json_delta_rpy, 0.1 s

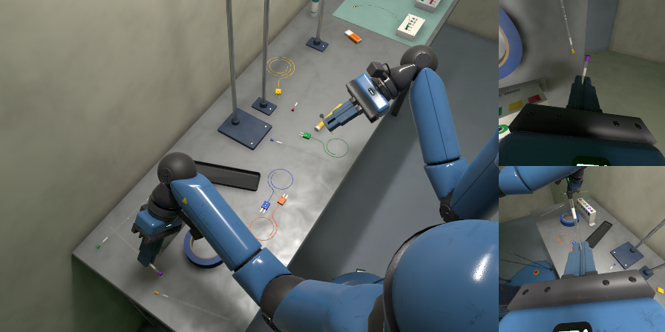R 394 -187 216, 40 79 -47, 92 -34 21, 4. L 538 274 92, -2 61 -79, 5 79 61, 4. Base. Camera 161 377 946, 35 -42 -84, -77 -63 -1

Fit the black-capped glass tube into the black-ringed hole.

{"right": {"grip": 0.06}, "left": {"position": {"x": 2.7, "y": -3.1, "z": 4.2}, "rotation": {"roll": 1.9, "pitch": 2.3, "yaw": -2.6}, "grip": 0.06}}
